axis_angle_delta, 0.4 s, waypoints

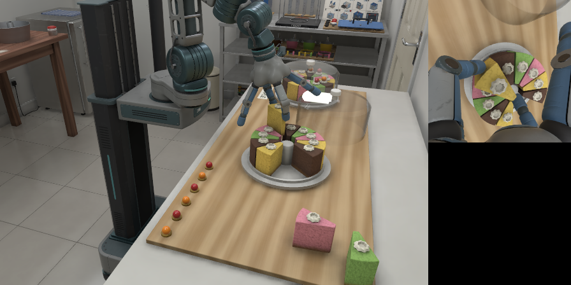R 485 -181 151, 30 10 -95, 50 -86 7, 69, tips 0 -43 158, 116 0 145, 0 44 157, -115 0 145. Base. Camera 619 -1132 574, -28 82 -49, 95 33 0

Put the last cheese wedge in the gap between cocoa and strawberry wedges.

position: 0.3 -0.2 -3.1; rotation: -0.96 -0.29 0.01 2.1; gripper: 5.4; thumb: 0.0 0.1 0.0; index: 0.0 0.0 -0.1; middle: 0.0 -0.3 -0.1; ring: 0.0 0.0 0.0
base: 0.0 0.0 0.0
